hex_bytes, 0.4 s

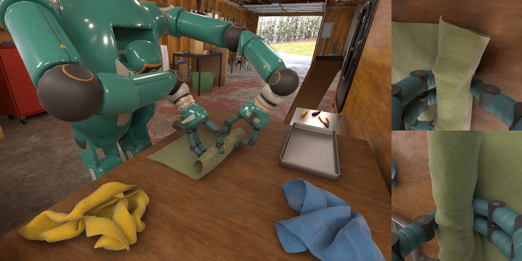R 63 303 526, 55 76 -35, -65 65 39, 27, tips 0 -22 145, 12 22 147, -12 23 147. L 131 304 612, -43 86 27, 74 51 -44, 24, tips 0 22 145, 12 -19 146, -12 -20 147. Base. Camera 1138, 1 41 91, 100 -3 0

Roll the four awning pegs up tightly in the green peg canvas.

80F7F27FC6237FD7FE84580074680C8008A180B8008AD80D800800800800800800ED4800800800800800800800800800800800800
